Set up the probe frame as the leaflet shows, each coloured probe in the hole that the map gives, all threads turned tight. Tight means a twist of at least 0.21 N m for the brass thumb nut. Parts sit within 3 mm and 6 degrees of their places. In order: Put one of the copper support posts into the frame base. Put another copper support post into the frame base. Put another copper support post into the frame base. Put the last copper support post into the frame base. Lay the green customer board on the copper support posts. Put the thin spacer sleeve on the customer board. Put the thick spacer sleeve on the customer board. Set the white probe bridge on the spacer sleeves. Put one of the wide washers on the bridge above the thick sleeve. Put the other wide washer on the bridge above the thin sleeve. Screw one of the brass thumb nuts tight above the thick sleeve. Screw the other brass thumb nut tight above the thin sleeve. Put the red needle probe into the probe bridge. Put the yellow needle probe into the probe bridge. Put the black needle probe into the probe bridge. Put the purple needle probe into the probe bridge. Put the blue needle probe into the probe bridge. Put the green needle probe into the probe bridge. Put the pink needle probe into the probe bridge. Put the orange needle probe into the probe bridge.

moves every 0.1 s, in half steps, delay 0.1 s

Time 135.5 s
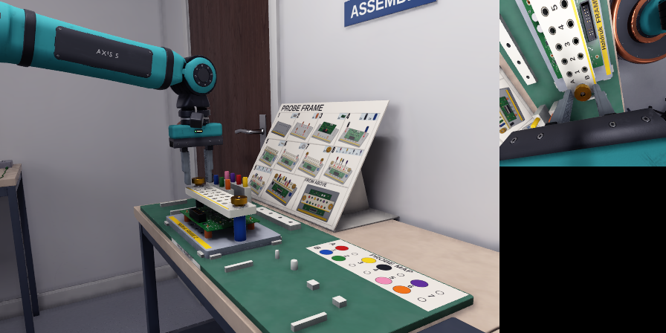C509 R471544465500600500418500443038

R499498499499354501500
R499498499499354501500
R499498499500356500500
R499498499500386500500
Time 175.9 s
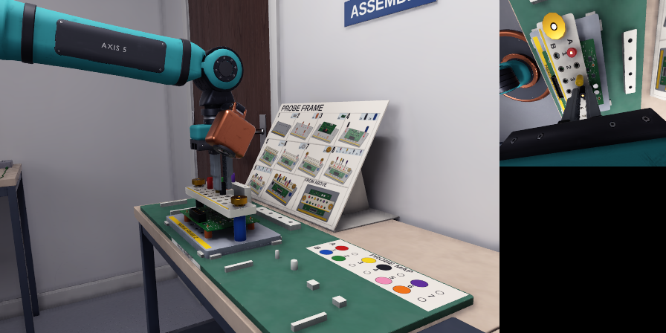C509 R486543444500600500589500546011

hold
hold
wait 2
R499480499
R499462501
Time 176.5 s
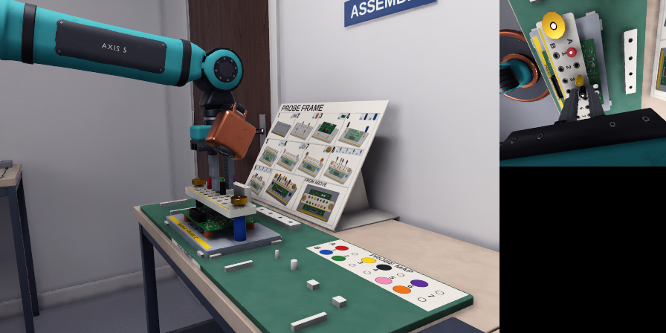C509 R486543444500600500589500546018

R499446516
R499444534
R500464568
R502488599500500500505
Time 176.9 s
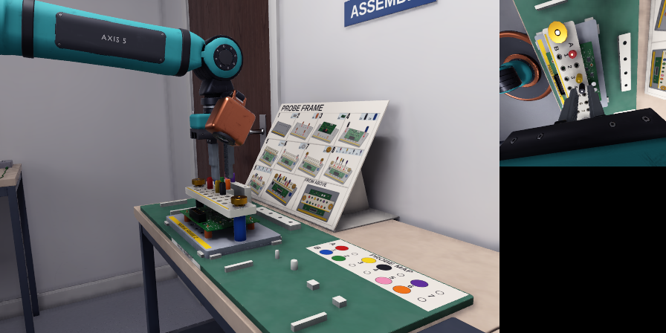C509 R486536447500600500589500546018

R503508622
R502516634
R502520637
R502522640
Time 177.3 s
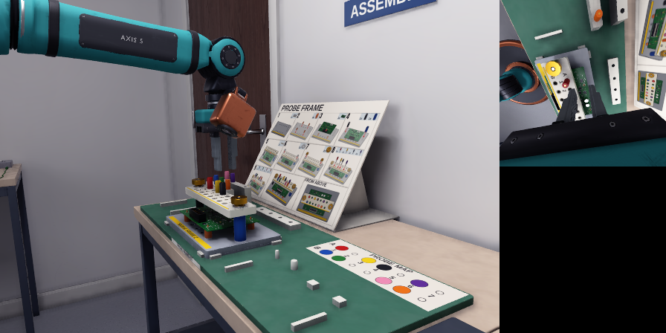C509 R487536463500600499589500546023

R502522640
R504522639
R504522639
R504522636
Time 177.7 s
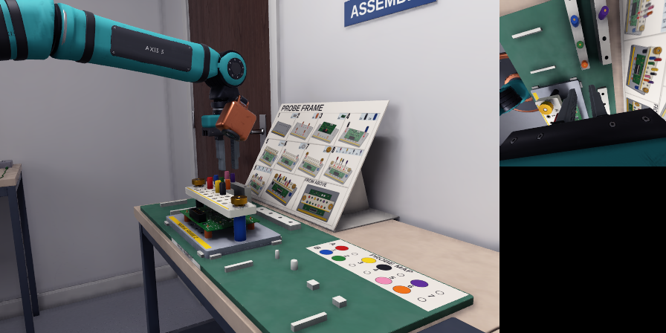C509 R487541488500600499589500546023

R502520629
R503518616
R501514591
R500510565
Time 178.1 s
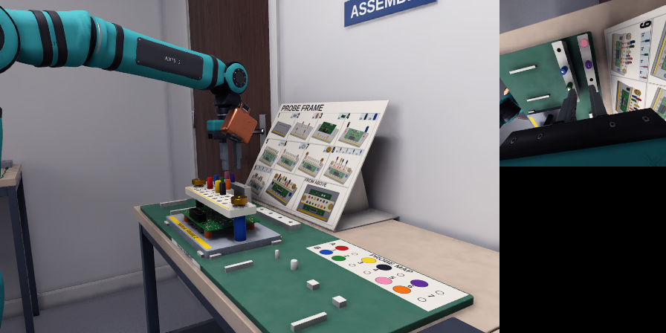C509 R488544506500600499589500546023

R499504537
hold
hold
hold
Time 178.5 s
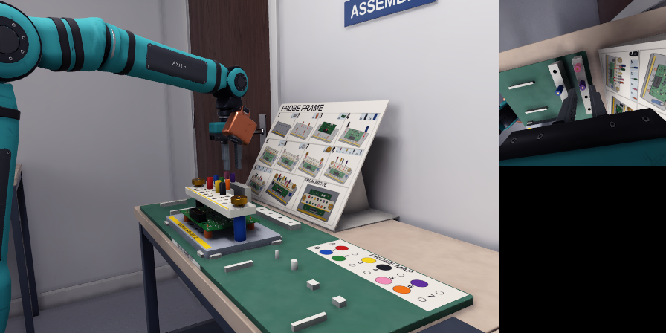C509 R488545515500600499589500546023

hold
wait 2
R499510499
R497524497
R497532497
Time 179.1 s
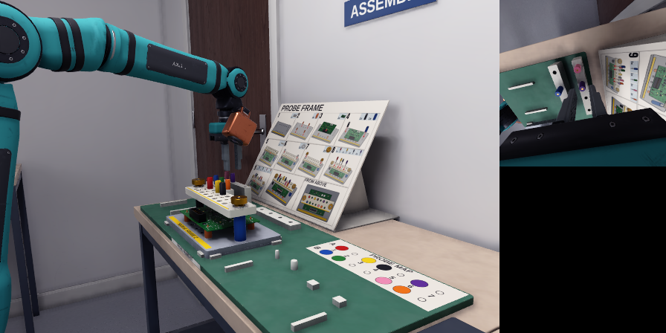C509 R488547515500600500589500546023

R497530497
R500520497
hold
hold
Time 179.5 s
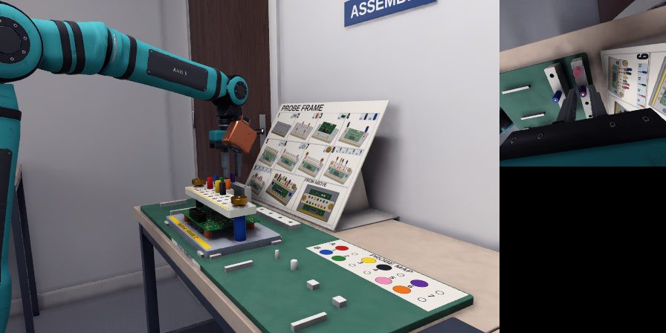C509 R488551515500600500589500546023

hold
R499498499500500500477
hold
hold
hold
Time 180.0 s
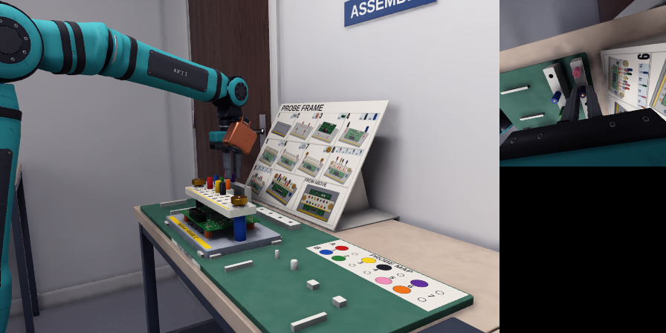C509 R488551515500600500589500546012

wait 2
R500480497
R500460497
R500430497
R498410493
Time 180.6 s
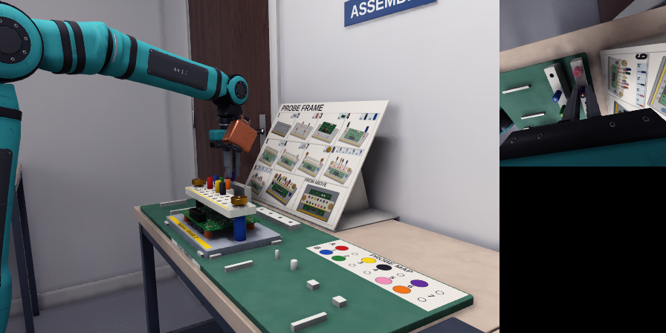C509 R488548515500600500589500546011

R500410467
R501424436
R501444401
R503458378
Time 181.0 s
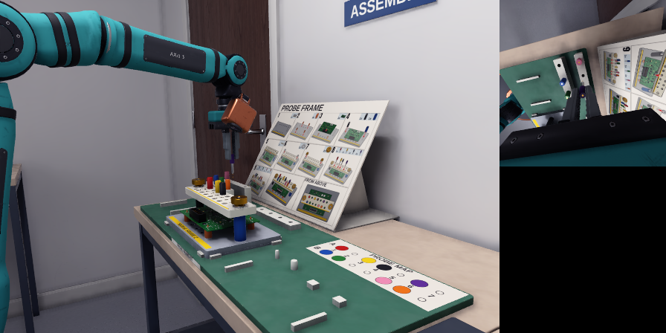C509 R488535510500600500589500546011

R504470365
R503474360500500500500
R505476358
R505476358
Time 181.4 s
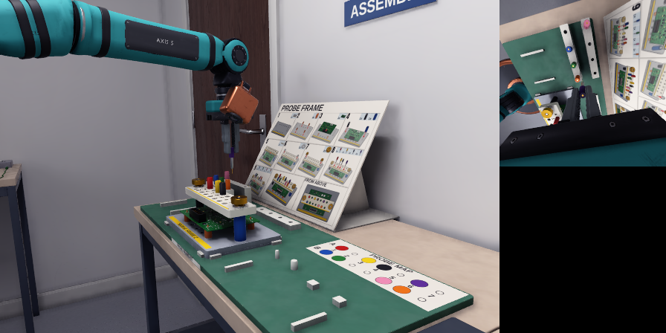C509 R489531492500600500589500546011

R505476358
R503478360
R503476360
R503478360
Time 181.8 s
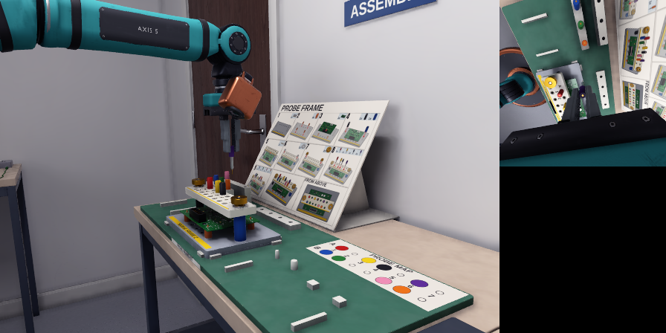C509 R490527466500600501589500546011

R502480367
R503488375
R502510391
R501532406
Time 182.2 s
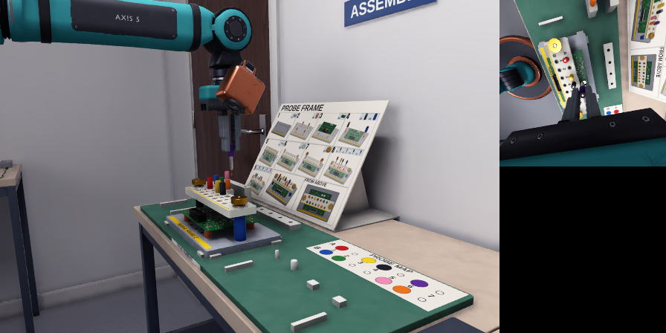C509 R491524448500600501589500546011

R502542429
R501538452
R500524473
hold
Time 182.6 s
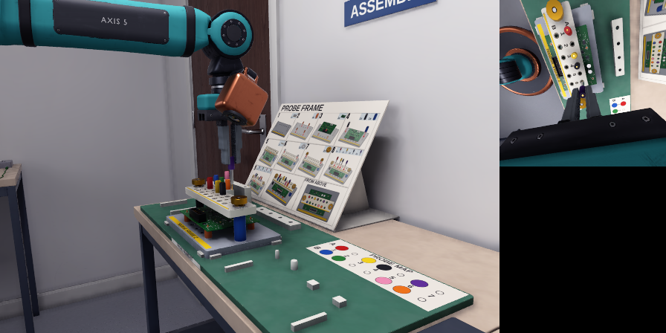C509 R491530434500600500589500546011

hold
hold
R499498499
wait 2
R499508499
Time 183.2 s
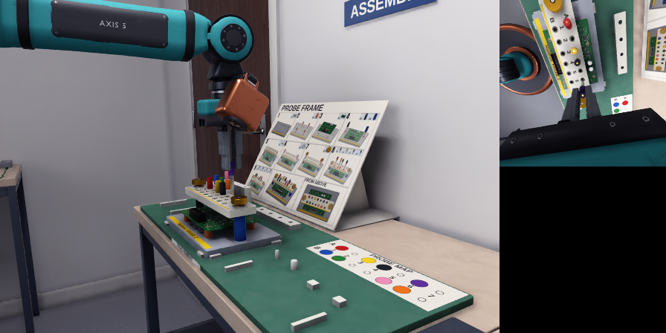C509 R491531433500600500589500546011

R497518497
R497528497
R499534499
R499536499
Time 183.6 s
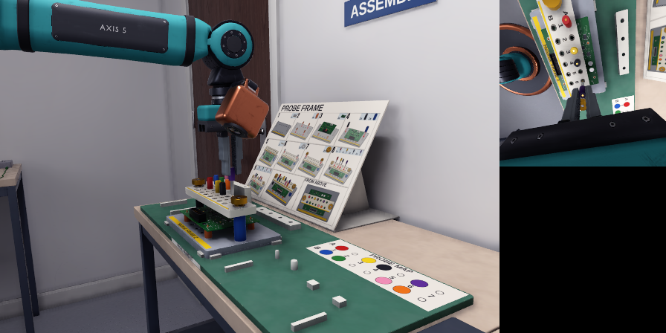C509 R491535433500600500589500546011

R499540499
R499538499
R497534500
R497524500
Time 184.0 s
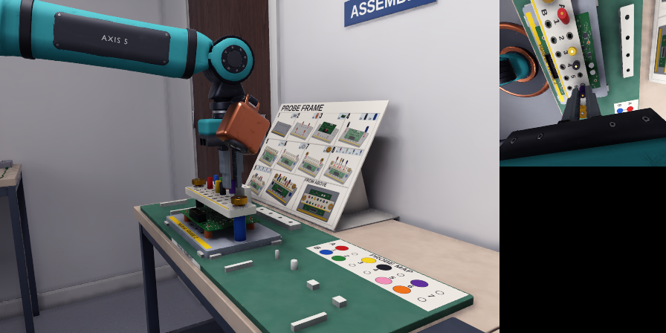C509 R491542433500600500589500546011

hold
hold
hold
R499500499500500500510
R499500499500500500507
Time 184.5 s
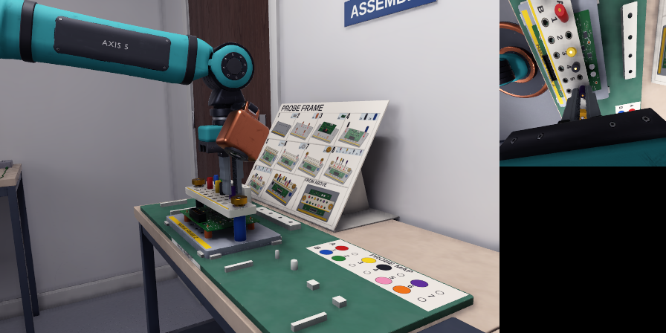C509 R491543433500600500589500546011

hold
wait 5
R499498501
hold
hold
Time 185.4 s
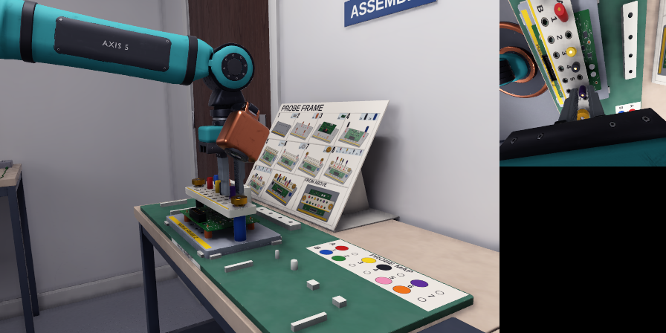C509 R491544433500600500589500546018

hold
R497478500
R497460503
R494444519
R489442542
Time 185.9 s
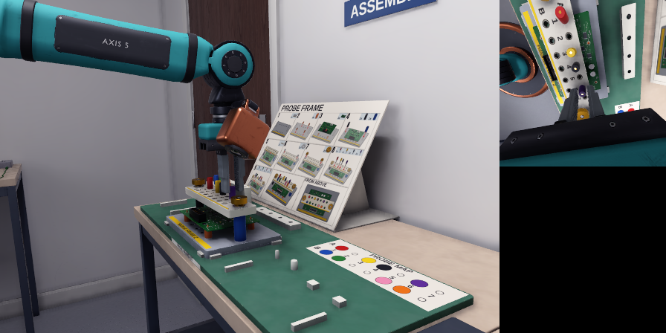C509 R491541434500600500589500546018

R482462579
R478484610500500500505
R475502631
R471510642
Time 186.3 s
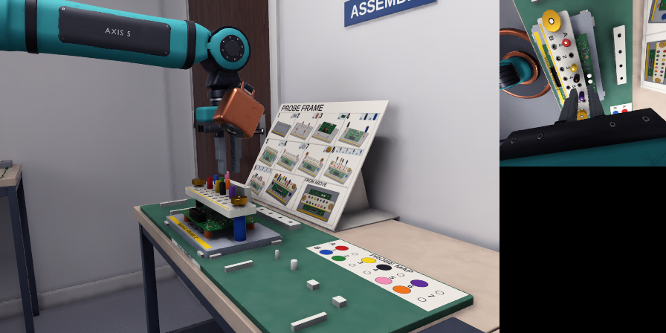C509 R489535444500600500589500546023

R471516644
R470520646501500501500
R471522644
R471524644
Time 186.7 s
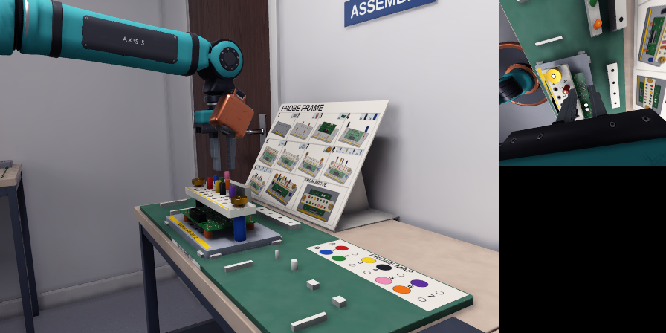C509 R485537469500600499589500546023

R471526644
R471526644
R472526637
R475524623
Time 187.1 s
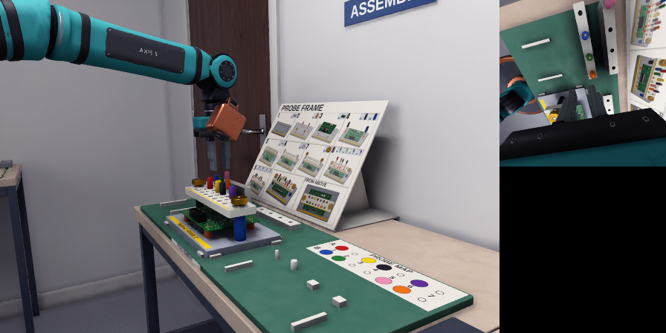C509 R481541489500600499589500546023

R479518597
R485514570
R491506540
hold
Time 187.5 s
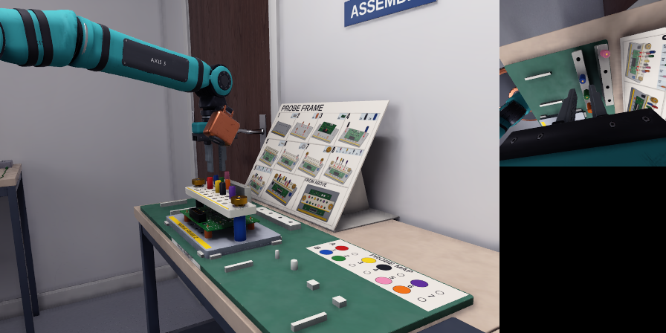C509 R477545507500600499589500546023

hold
hold
hold
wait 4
R500496497
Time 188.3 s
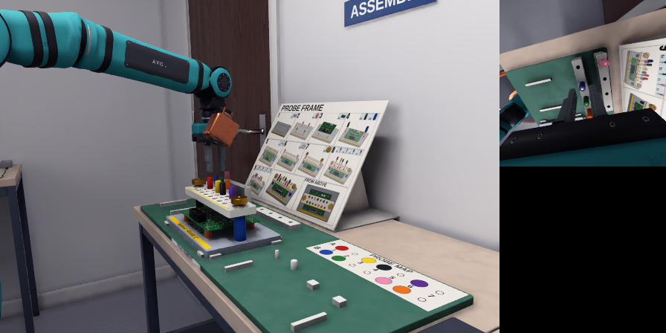C509 R477545509500600500589500546023

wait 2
R498510496
R498524496
R497532497
R497532497
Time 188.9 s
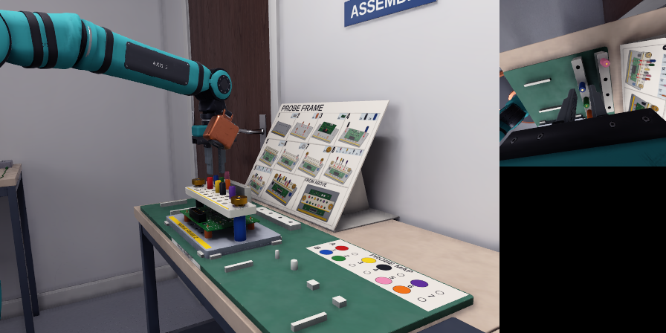C509 R477548509500600500589500546023

R499520499
hold
hold
hold
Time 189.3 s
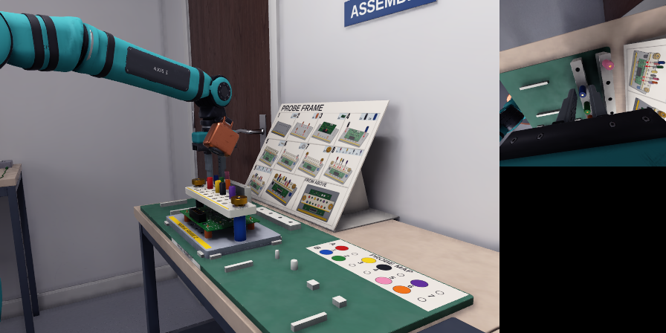C509 R477551509500600500589500546023

R500498497500500500477
hold
hold
hold
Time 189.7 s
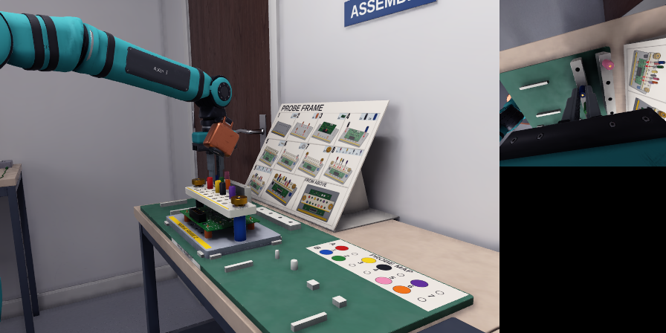C509 R477551509500600500589500546011

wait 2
R499480499
R499458499
R499424499
R498400493
R496400469
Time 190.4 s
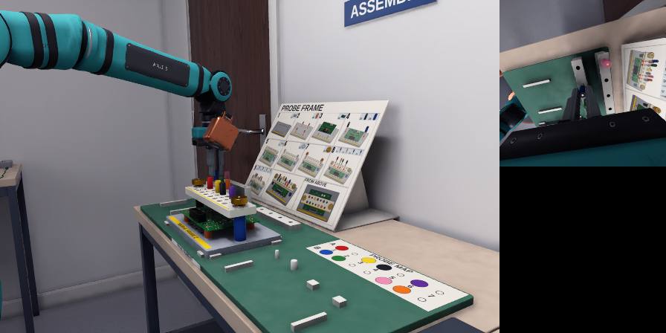C509 R477546509500600500589500546011

R493414439
R490438404
R489452379
R486464363
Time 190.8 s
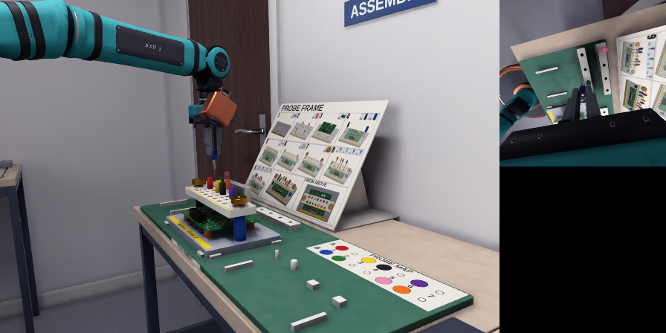C509 R476531500500600500589500546011

R486468358
R483470358
R484472361
R484476375
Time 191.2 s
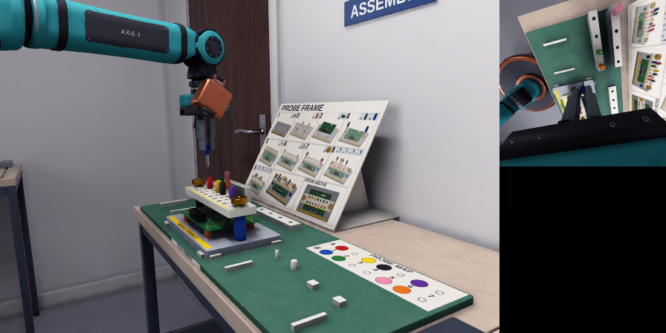C509 R474527480500600501589500546011

R488484392
R490506416
R493528437
R495540455
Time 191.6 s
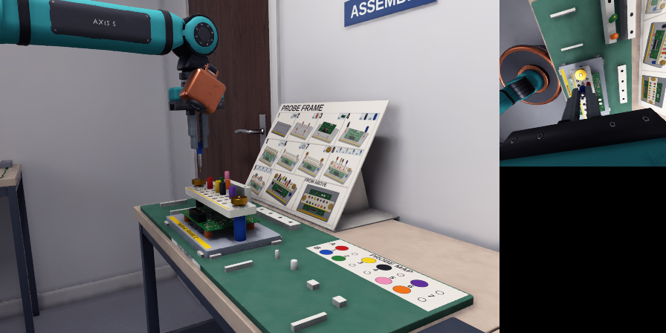C509 R472524462500600500589500546011

R496540469
R496528480
hold
hold
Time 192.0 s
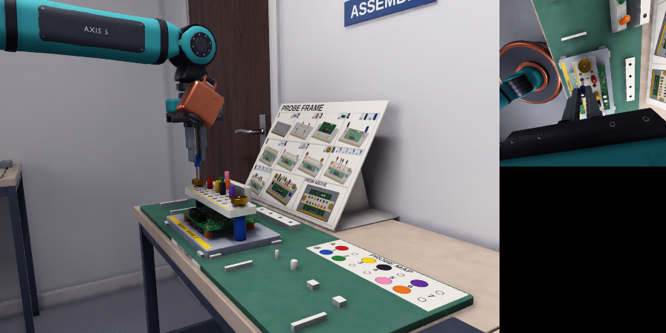C509 R472531456500600500589500546011

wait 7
R499498501
hold
hold
hold
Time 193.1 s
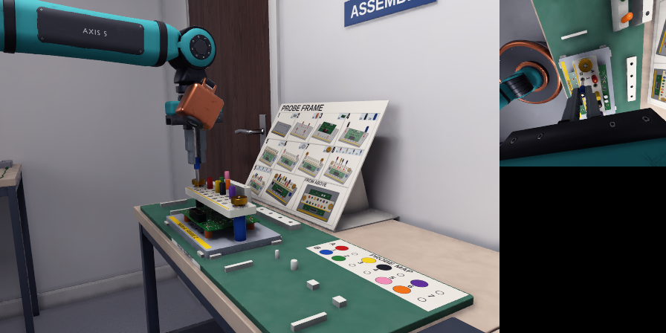C509 R472531456500600500589500546011

hold
R497508497
R497518497
R499528499
R499532499
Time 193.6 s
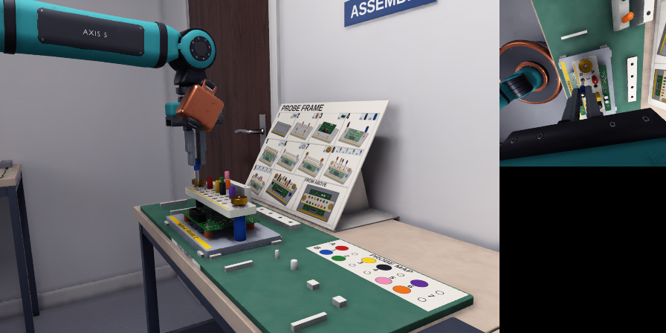C509 R472533456500600500589500546011

R499538499
R499540499
R499538499
R499534499
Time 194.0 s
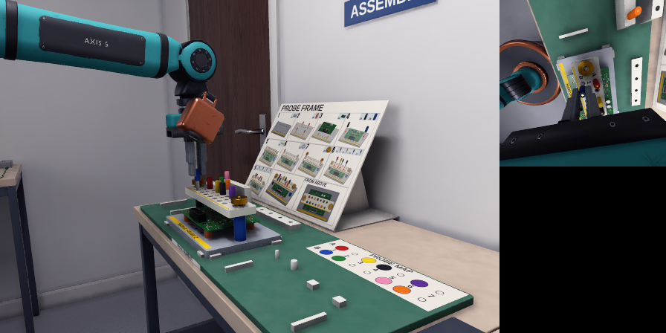C509 R472539456500600500589500546011

R499524499
hold
hold
hold
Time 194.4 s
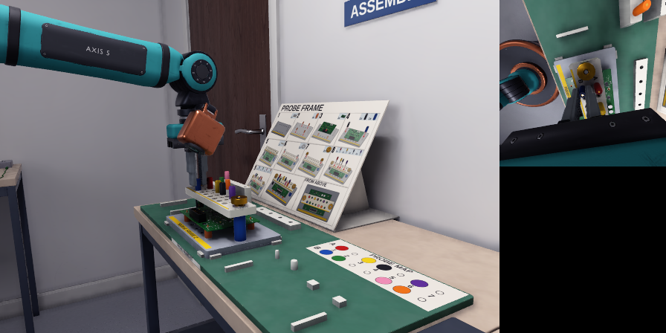C509 R472543456500600500589500546011

R499500499500500500510
R499500499500500500507
hold
hold
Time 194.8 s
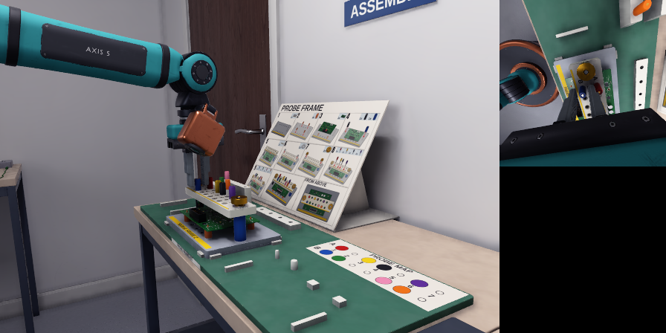C509 R472543456500600500589500546018

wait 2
R499480499
R499462501
R501446511
R504446525
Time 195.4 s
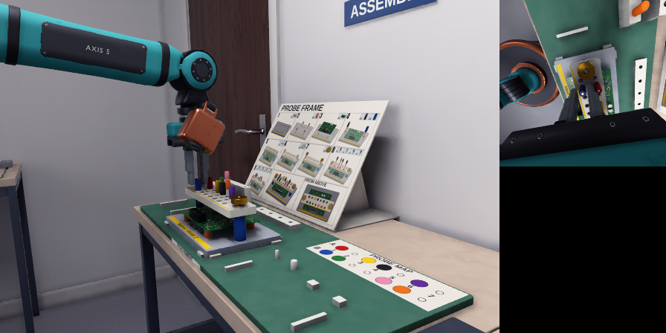C509 R472540456500600500589500546018

R510468555
R518494584500500500505
R524518611
R526528623
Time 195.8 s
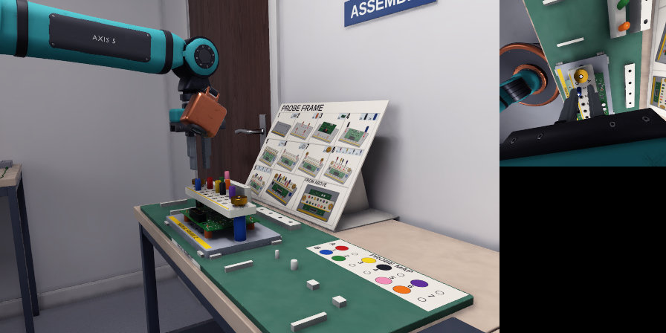C509 R473535463500600500589500546018

R526532629
R525532631
R524532625
R522528612
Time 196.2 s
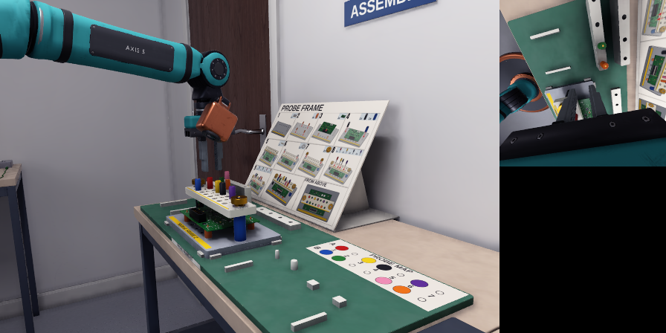C509 R478541486500600499589500546023

R518522587
R511514562
R506508535
hold
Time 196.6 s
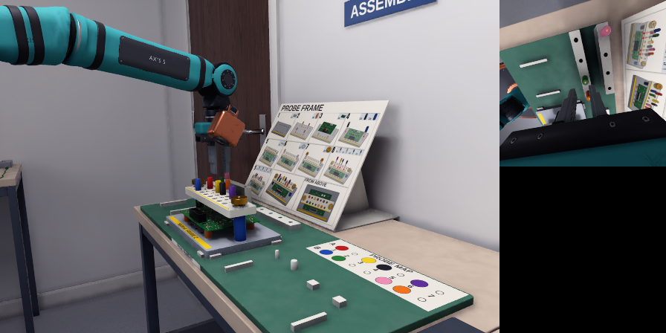C509 R481545499500600499589500546023

hold
hold
hold
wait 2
R500510497
